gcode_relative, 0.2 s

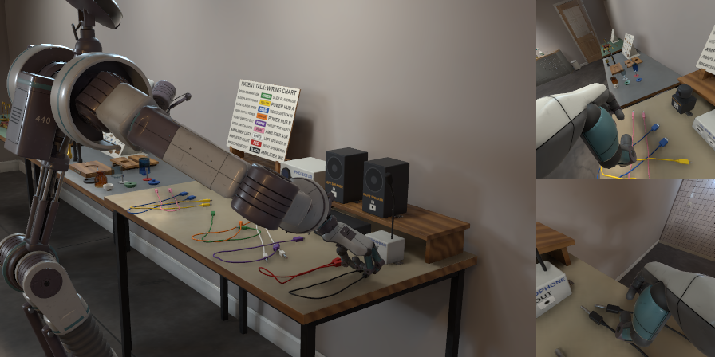R 669 -462 827, 36 10 -93, 28 -96 0, 15, tips 24 33 133, 26 83 135, 9 54 93. L 572 512 1036, 25 0 -97, 0 -100 0, 20, tips 24 -30 134, 25 -87 135, 8 -54 93. Base. Camera -589 -1731 1571, 57 78 -26, 81 -59 0

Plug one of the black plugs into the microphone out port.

T1 G91 G1 X13.6 Y-0.4 Z-8.9 A0.0 B0.0 C0.2 S15.1
